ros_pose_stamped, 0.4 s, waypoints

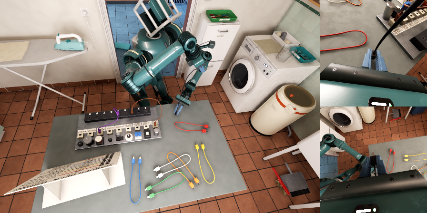R 446 -139 437, 36 45 -82, 77 -64 -1, 17. L 399 -200 41, 3 -80 -60, -100 -6 3, 13. Base. Camera 601 -785 968, -29 49 -82, 81 58 6
right_pose: {position: {x: 0.4460, y: -0.1389, z: 0.4371}, orientation: {x: -0.864, y: -0.404, z: -0.271, w: 0.131}}
right_gripper: {position: 0.0170}
left_pose: {position: {x: 0.3988, y: -0.2004, z: 0.0408}, orientation: {x: 0.655, y: -0.609, z: 0.318, w: 0.315}}
left_gripper: {position: 0.0130}
base: {forward: 0.0000, left: 0.0000, turn_left: 0.000}

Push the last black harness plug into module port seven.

right_pose: {position: {x: 0.4540, y: -0.1465, z: 0.5772}, orientation: {x: -0.892, y: -0.277, z: -0.342, w: 0.106}}
right_gripper: {position: 0.0000}
left_pose: {position: {x: 0.3995, y: -0.2016, z: 0.1893}, orientation: {x: 0.655, y: -0.609, z: 0.318, w: 0.315}}
left_gripper: {position: 0.0000}
base: {forward: 0.0000, left: -0.0001, turn_left: 0.000}
